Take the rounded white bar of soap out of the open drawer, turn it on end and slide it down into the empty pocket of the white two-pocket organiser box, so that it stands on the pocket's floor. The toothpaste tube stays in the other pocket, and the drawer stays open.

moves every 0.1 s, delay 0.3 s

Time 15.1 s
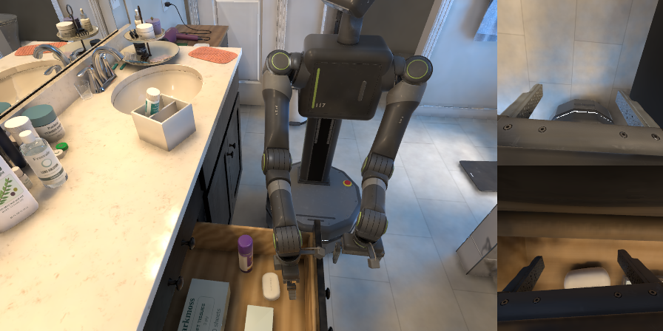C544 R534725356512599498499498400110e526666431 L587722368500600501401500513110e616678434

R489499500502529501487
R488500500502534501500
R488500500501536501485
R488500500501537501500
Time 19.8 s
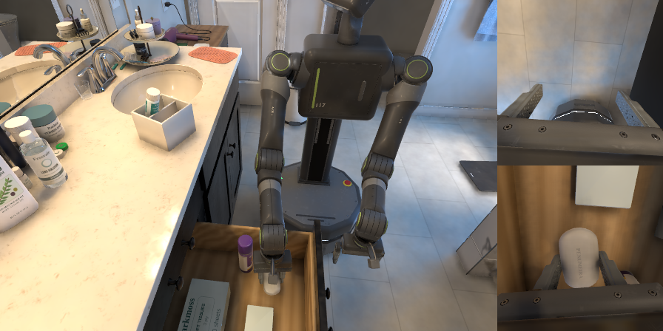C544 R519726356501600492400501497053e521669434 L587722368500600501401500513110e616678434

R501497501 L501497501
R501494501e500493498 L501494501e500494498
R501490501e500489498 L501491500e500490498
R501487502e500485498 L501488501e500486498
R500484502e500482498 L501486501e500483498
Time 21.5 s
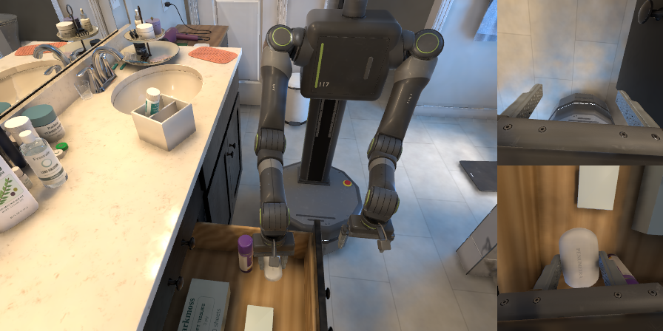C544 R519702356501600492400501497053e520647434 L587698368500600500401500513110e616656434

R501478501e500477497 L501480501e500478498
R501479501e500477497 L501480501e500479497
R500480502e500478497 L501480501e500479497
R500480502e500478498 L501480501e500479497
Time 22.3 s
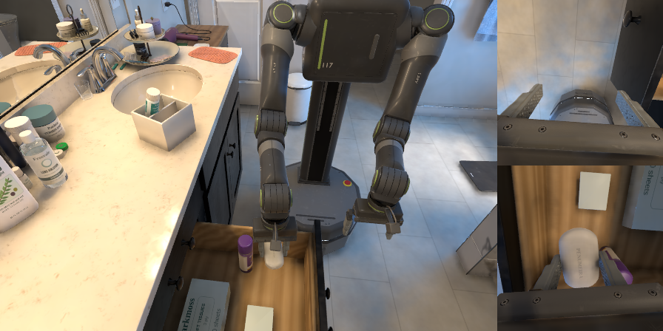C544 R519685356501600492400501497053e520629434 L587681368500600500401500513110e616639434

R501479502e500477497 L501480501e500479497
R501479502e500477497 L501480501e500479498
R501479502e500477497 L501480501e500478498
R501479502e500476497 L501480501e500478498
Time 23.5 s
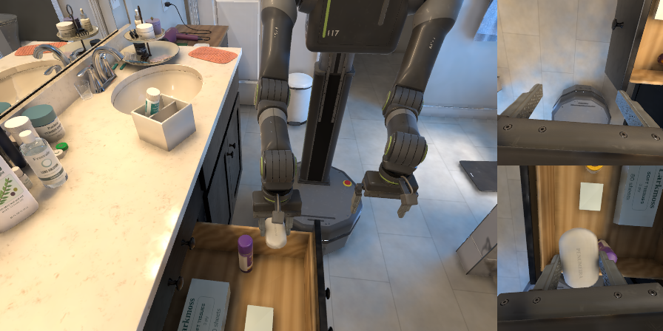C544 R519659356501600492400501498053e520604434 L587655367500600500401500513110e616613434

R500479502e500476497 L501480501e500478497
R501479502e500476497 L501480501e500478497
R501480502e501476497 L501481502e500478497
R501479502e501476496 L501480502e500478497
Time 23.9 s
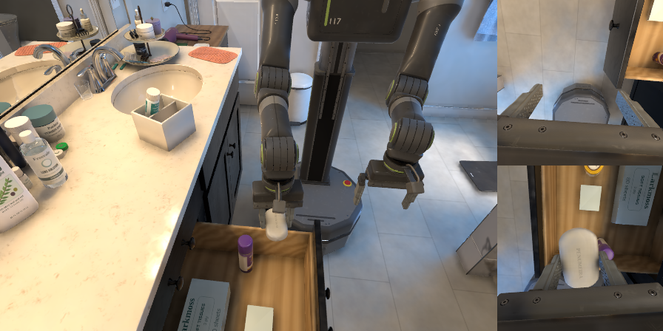C544 R519651356501600492400501498053e520595434 L587646368500600500401500513110e616604434

R501478502e500476497 L501479501e500478497
R501479502e500476496 L501480501e500478497
R501479501e500476496 L501479501e500478497
R501480501e500476496 L501481501e500478497
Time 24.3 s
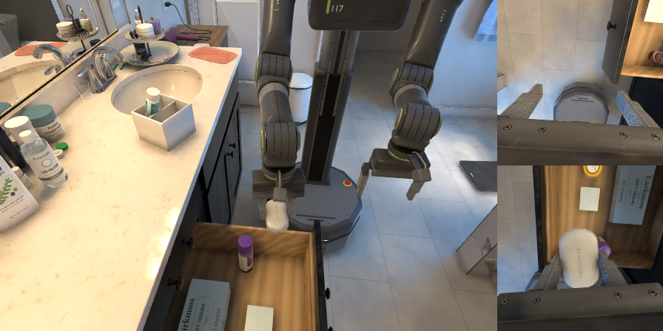C544 R519642356501600492400501498053e520586434 L587638368500600500401500513110e616595434

R501481502e500476497 L501481501e500478497
R501482502e501476497 L501483502e501478497
R501485502e501476496 L501486502e501479498
R501488502e501481496 L501489502e501484497
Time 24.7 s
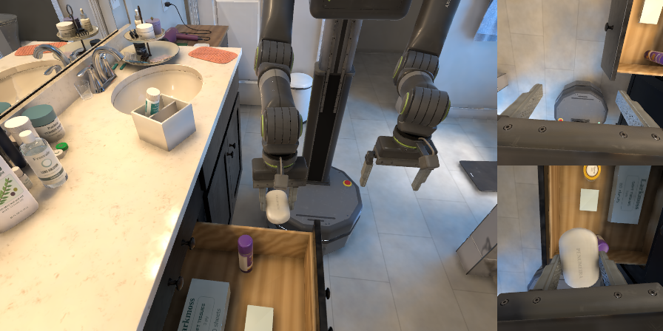C544 R519633356501600492400501498053e520578434 L587629368500600500401500513110e616587434

R501491502e500487496 L501492501e500489497
R501494502e500492496 L501495501
hold
hold
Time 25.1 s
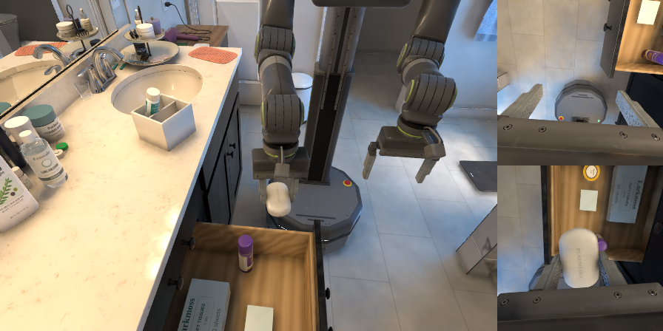C544 R519627356501600492400501498053e521570434 L587623368500600500401500513110e616579435

R488498507500508500500
R474499513500517500500
R463500517501523500500
R458500519501526500500
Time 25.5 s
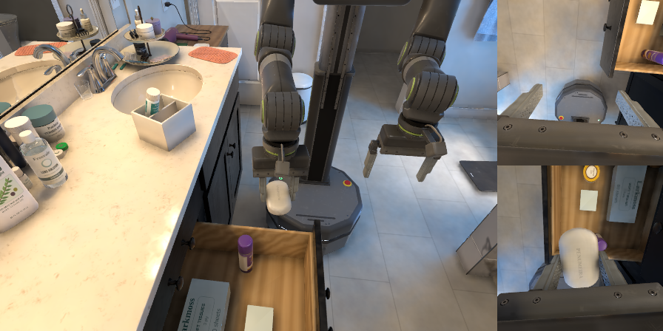C544 R519627356501600492400501498053e521569434 L587623368500600501401500513110e616579435

R454501522501529500500
R452501524501530500500
R451500524500531500500
R451500525500532500500
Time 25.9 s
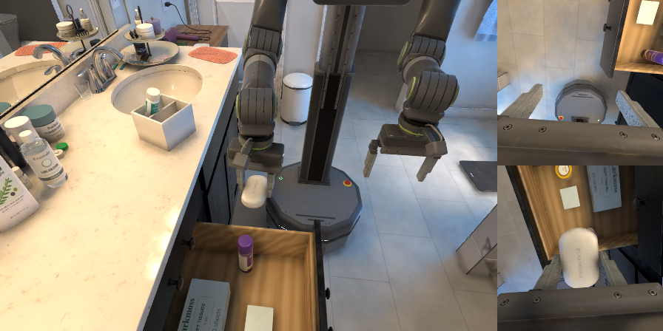C544 R504627362499600493405501530053e512573439 L587622368500600500401500513110e616579435

R451501525500531501500
R451501525500530501500
R454502525499529501500
R457502523499528501500
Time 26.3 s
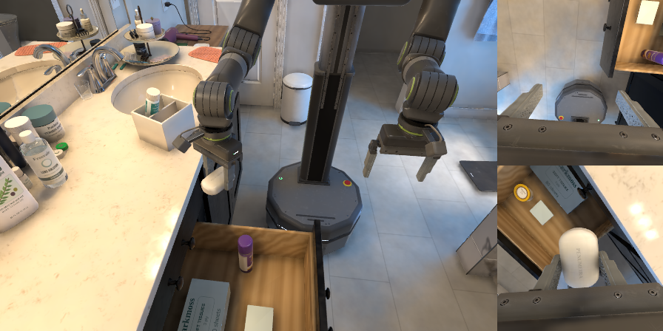C544 R482628373496600495429501570053e498576448 L587622368500600501401500513110e616579435

R463504521499525501500
R469506517499520501500
R480510512499511501500
R491512506500503501500
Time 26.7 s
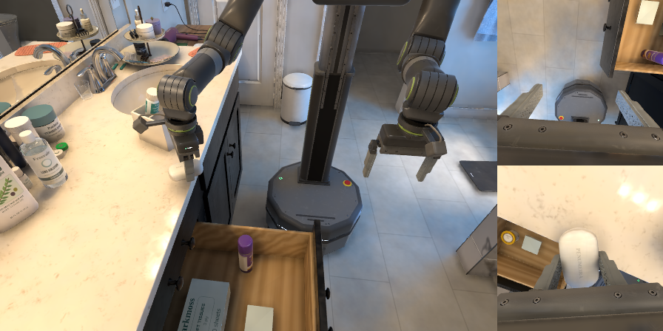C544 R461630383494600497467501594053e486575456 L587622368500600500401500513110e616579434

R498510503
R501506501
R502503501
R502502501500500500519
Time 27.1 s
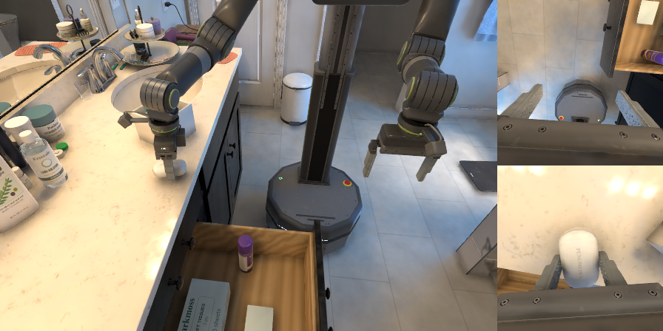C544 R451635389492600498485501599053e482574459 L587622368500600500401500513110e616579434

hold
hold
R501499502
hold
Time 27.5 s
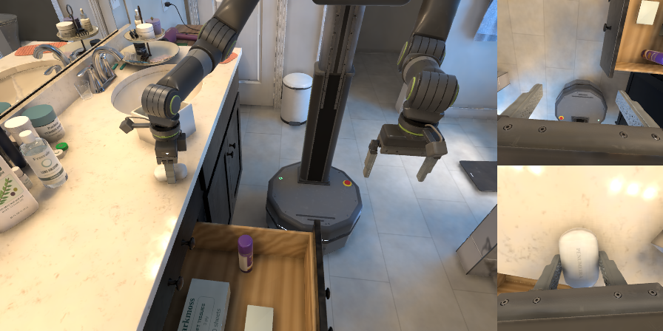C544 R451638388492600498485501599053e483574458 L587622368500600500401500513110e616579434

hold
R501498502499500501500
R502498502499500504500
R502497501499500509500
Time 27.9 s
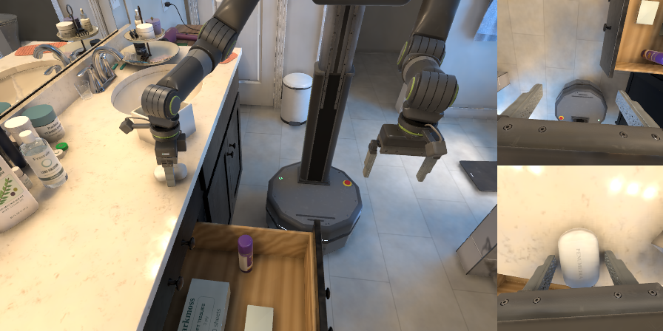C544 R451638388492600498485501599072e483574458 L587622368500600501401500513110e616579434

R503497501498500516500
R503497502496500522500
R503496502495500526500
R503495501495501528500
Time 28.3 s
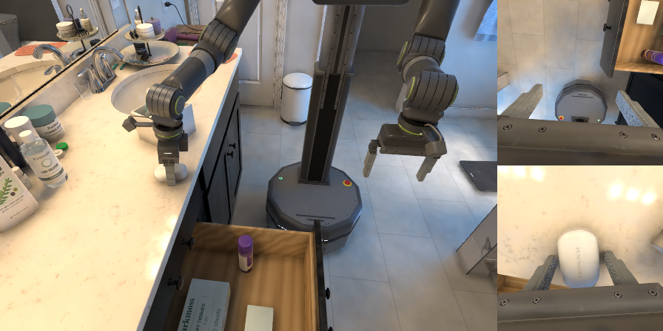C544 R451637388485599497485501599072e484576459 L587622368500600500401500513110e616579434

R503496501496501528500
R502496501496500528500
R502498501496500528500
R502498502496500527500
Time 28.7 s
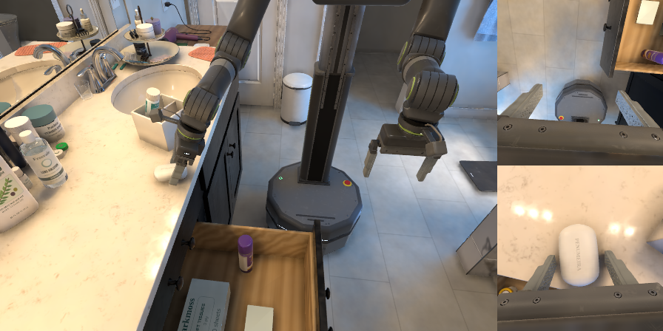C544 R452636389450586492485501599072e495586465 L587622368500600501401500513110e616579434

R502497502496500525500
R502497501496500523500
R502497501497500518500
R502497501498500511500
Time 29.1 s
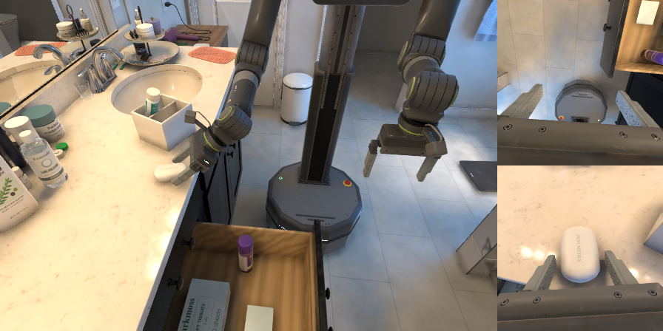C544 R453636389420559488485500599072e508593467 L587622368500600501401500513110e616578434

R501498501499500506500
R501499502500500502500
hold
hold
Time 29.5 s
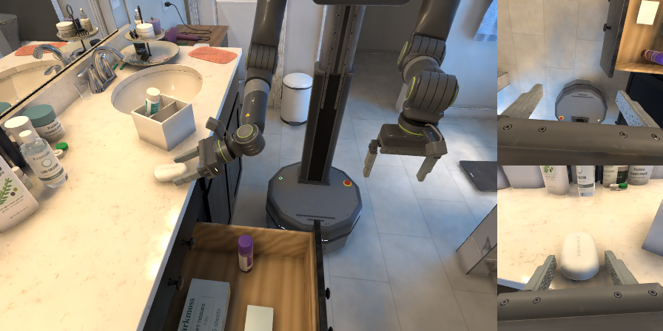C544 R453636389407535486485500599072e514593466 L587622368500600501401500513110e616578434

R499499501
R497500500500500500460
R498499500500500500460
R500499501500500499460
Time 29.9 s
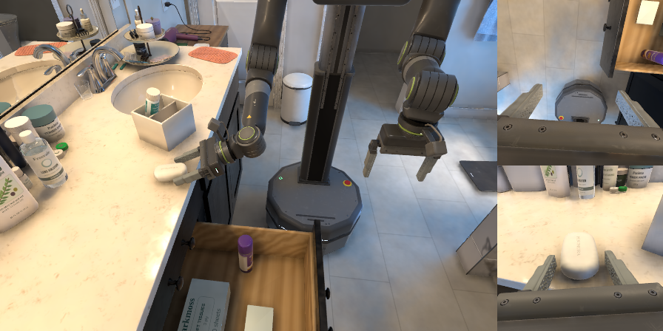C544 R453636389407534486485500599072e515593466 L587622368500600500401500513110e616578434

R502498501500500500460
R502498501500500500460
R501498501500500500490
R501497501500500500490
